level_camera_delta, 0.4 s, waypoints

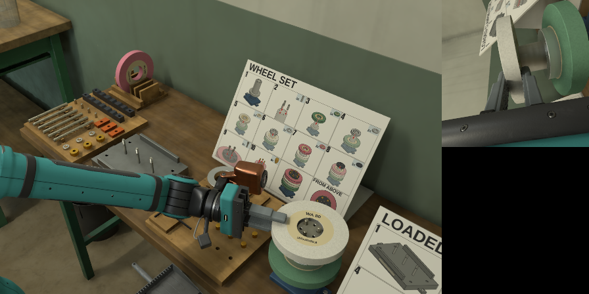R 118 667 589, 94 0 -34, 0 100 0, 20. Base. Camera 1644, 0 62 78, 100 0 0

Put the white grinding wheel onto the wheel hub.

R500504500500500500480 B500500500
